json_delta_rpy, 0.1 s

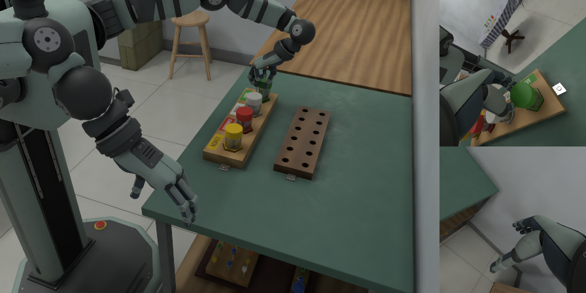R 492 -266 231, 0 0 -100, 100 0 0, 81, tips 13 -10 103, 18 89 104, 3 90 105, -11 90 102. L 466 426 86, 0 0 -100, 98 22 0, 17, tips -5 -29 99, 21 -61 105, 6 -56 104, -8 -36 46. Base. Camera 713 -635 667, -27 75 -61, 93 36 3

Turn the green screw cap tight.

{"right": {"position": {"x": 0.0, "y": 0.4, "z": 0.1}}, "left": {"position": {"x": -0.2, "y": 0.5, "z": 0.2}, "rotation": {"roll": 0.0, "pitch": 0.0, "yaw": 1.6}, "grip": 0.43, "thumb": {"thumb_x": 1.7, "thumb_y": 1.3, "thumb_z": 0.2}}}
